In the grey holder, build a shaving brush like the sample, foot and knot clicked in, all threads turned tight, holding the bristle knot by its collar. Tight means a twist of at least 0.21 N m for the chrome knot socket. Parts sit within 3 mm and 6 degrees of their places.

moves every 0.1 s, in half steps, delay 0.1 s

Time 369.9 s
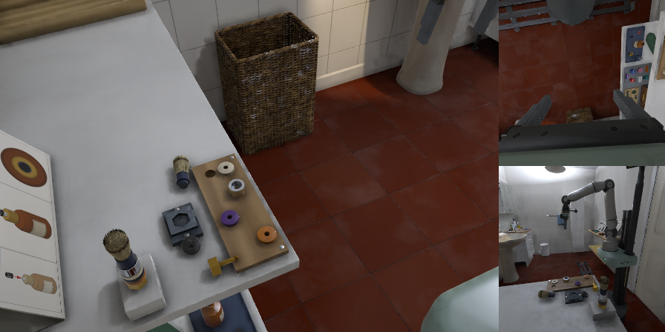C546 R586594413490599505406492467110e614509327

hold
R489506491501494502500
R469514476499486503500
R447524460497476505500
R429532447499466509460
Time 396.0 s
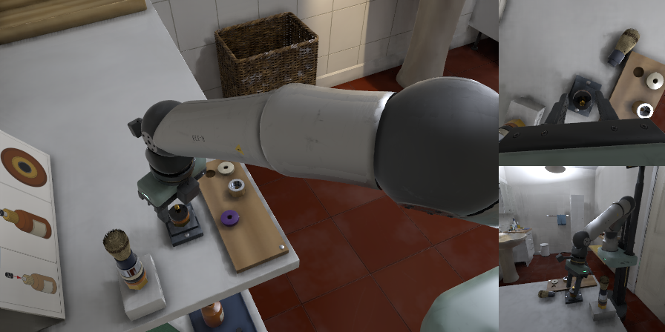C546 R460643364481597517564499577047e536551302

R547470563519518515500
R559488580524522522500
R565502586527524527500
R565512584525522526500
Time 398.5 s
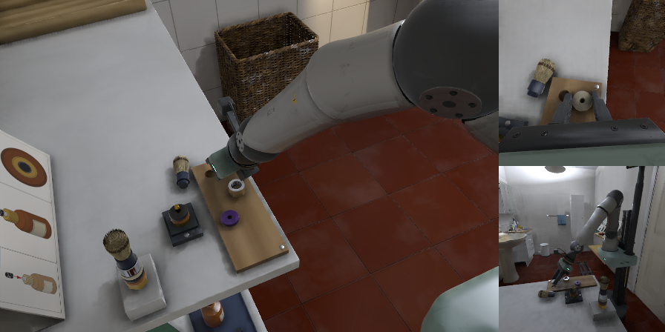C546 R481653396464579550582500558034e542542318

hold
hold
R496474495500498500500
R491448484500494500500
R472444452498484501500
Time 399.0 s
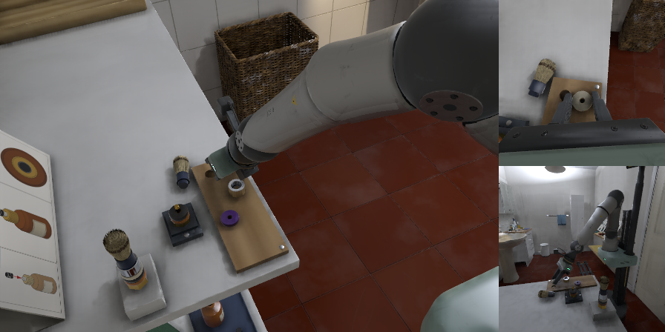C546 R480651396464579550581500558034e543541316

R455456424497472499500
R447464412499466498500
R446472408500464500500
R447484414501468502500
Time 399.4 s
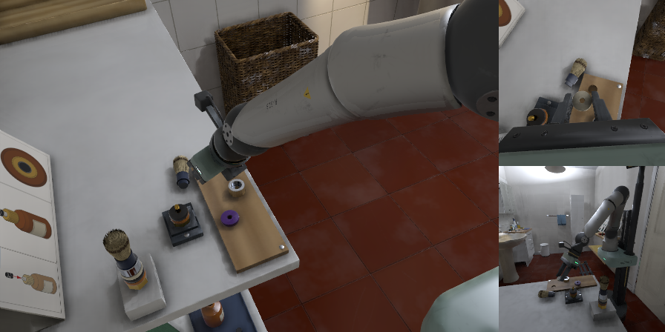C546 R472640381456579542569500572034e548535309

R455492424501474502500
R465500444501482502500
R478502465501490502500
R491502484
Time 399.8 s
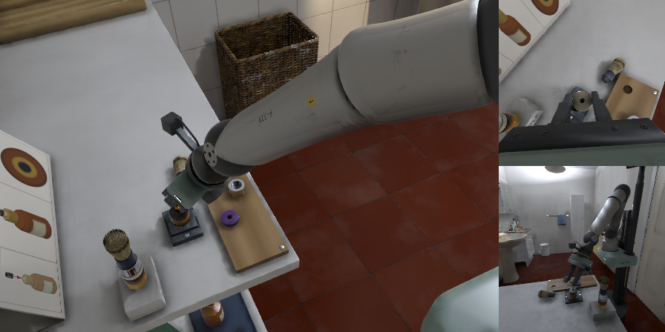C546 R462638365448579533553500585034e550533308

R498502494500498500500
hold
R501500502
hold
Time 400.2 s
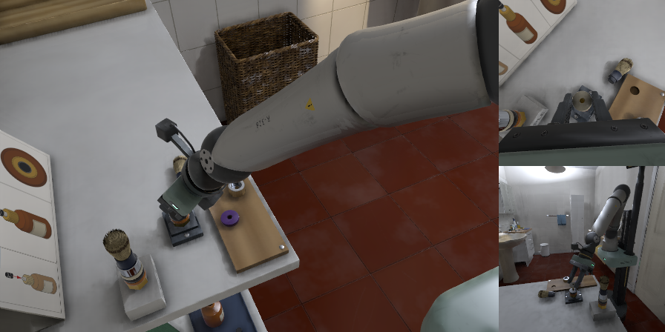C546 R460638363447579532551500586034e550533308

R500502500499500498500
R500506500
R500508500499500498500
R501510502
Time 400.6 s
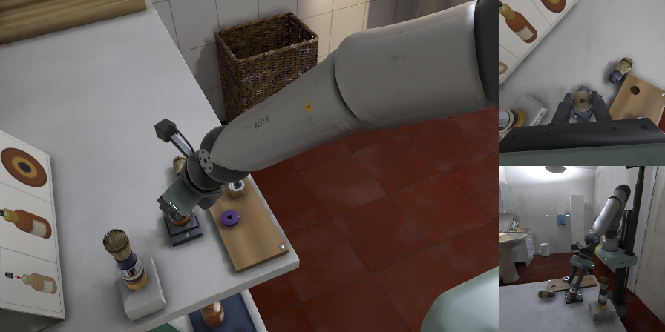C546 R460639363448579531551500586034e550534308

R500510500
R500510500
R502510499
R501508502
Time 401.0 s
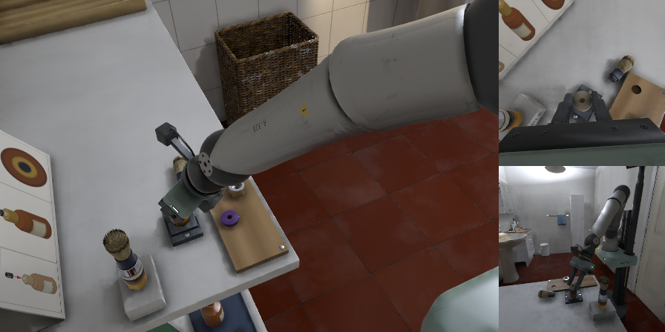C546 R460641363448579531551500586034e549535309

R500508500
R500510500
R500510500
R500508500
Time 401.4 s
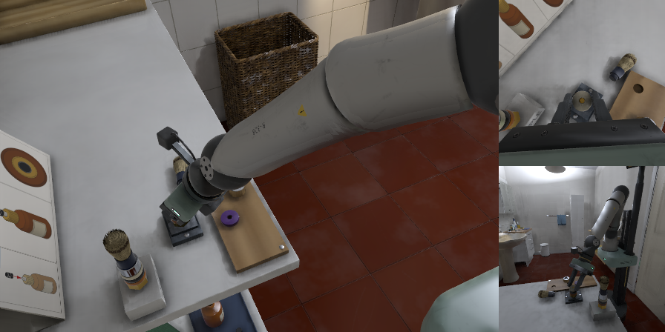C546 R460643363448579531551500586034e548535310

hold
R500502500
hold
hold
R500502500498500501513
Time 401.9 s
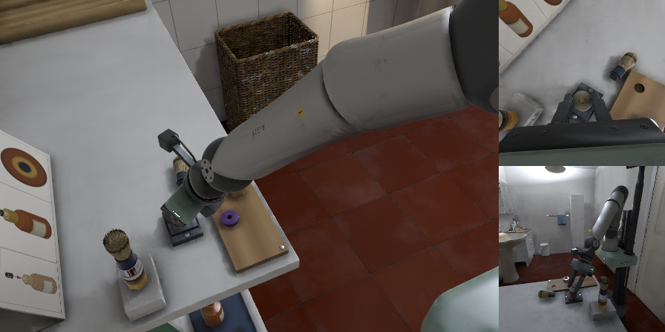C546 R460644363448579531551500586034e548536311

hold
hold
hold
hold
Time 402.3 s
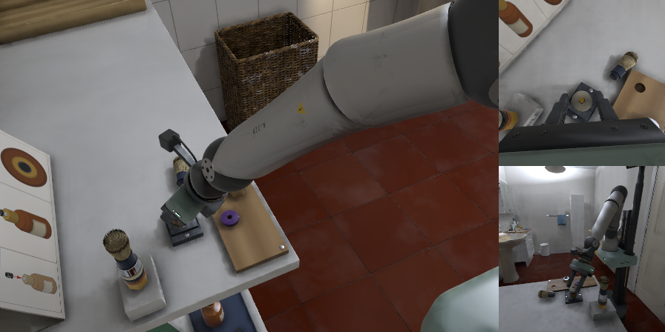C546 R460644363448579531551501586047e548535312

hold
hold
R507476496
R518454496499500496500e526478469
R538456509491500484500e522484470
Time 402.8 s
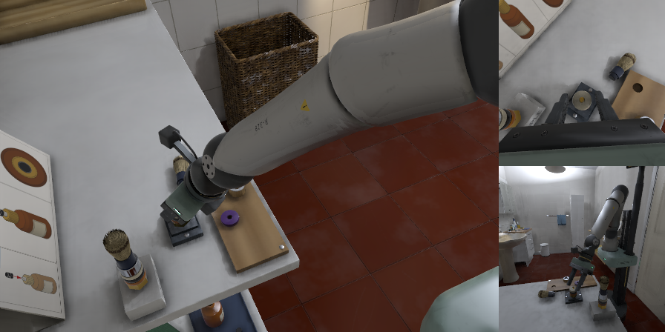C546 R462641362448580531551501586047e549534311

R555472529481500468500e508494485
R567494546475500453500e487512512
R575514558470500446500e467528540
R574522560472500450500
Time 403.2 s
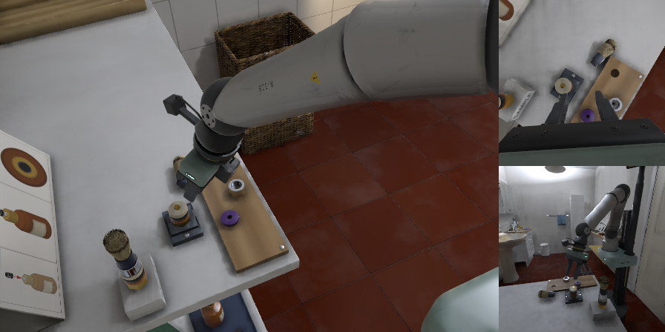C546 R474636369471594517551500586047e551533308

R567520552476500457500
R548518537482500470500
R526514523490500482500
R514508510
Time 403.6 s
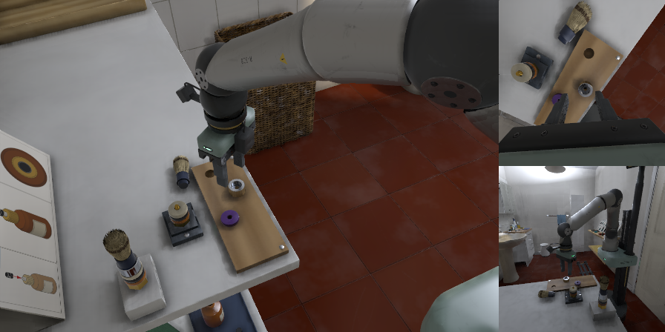C546 R487640379498600501551500586047e544540319

hold
hold
hold
R500518500
R500536500
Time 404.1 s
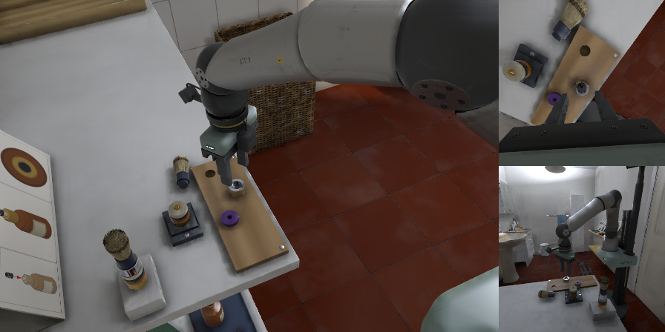C546 R488641380500600500551500586047e543541320

R498546501
R500544500
R500536500498500501500
R500526500
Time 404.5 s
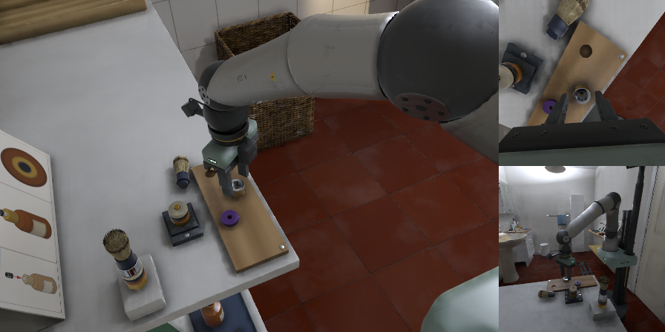C546 R488651380500600500551500586047e539546322

R500512500
hold
hold
R500500500500500500460
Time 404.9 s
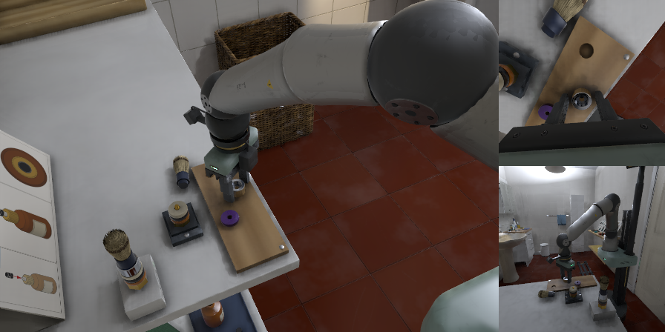C546 R488653380500600500551500586047e539547322

R500500500500500500460
R500500500500500500460
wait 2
R500500500500500500467
hold
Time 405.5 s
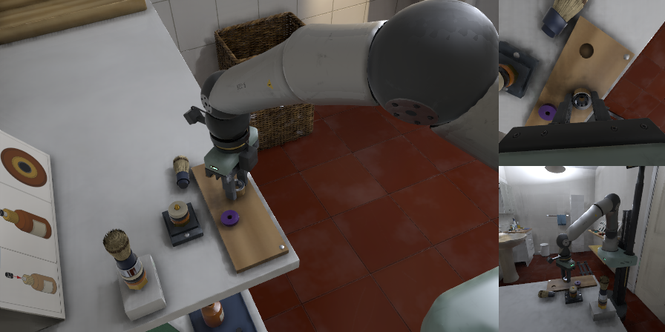C546 R488653380500600500551500586032e539547322

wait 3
R499478498
R492454494500496500500
R467450477500484500500
R441460460500472500500e488512470
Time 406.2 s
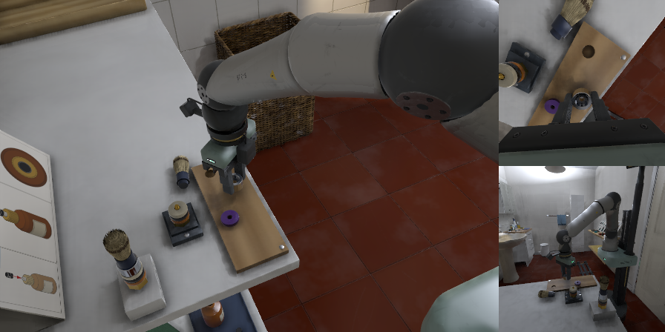C546 R486647379499600500549501587032e540545321

R425466450500466500500e481524468
R424470446500464500500e483524478
R432478452500468500500e481528479
R440486456500474500500e479530481
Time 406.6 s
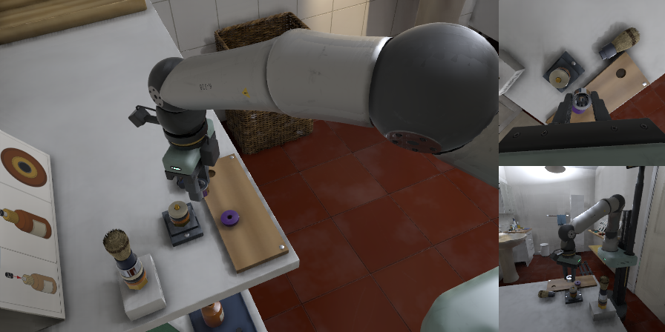C546 R469639367500600500522500598032e536550315

R457496470500482500500e484524490
R474502483501490502500
R487504492
R497500497500498500500
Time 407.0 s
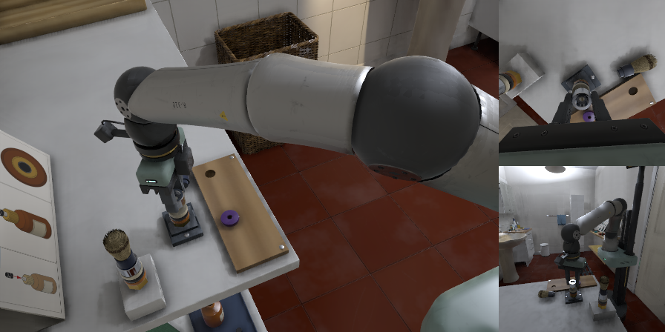C546 R462639362500600500513500599032e533554313

hold
hold
hold
R500504500499500503500
R501506502499500504500
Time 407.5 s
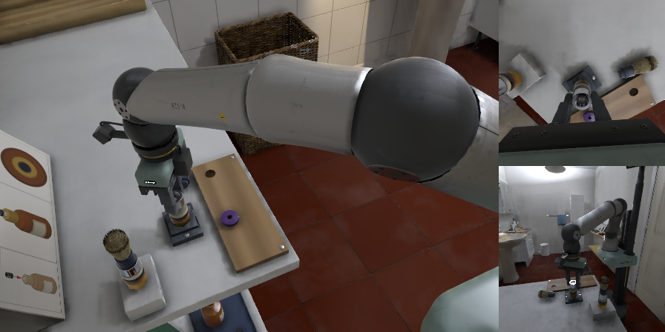C546 R462639362500600500512500599032e533554313

R501506502
R500508500501500502500
R500508500
R500506500
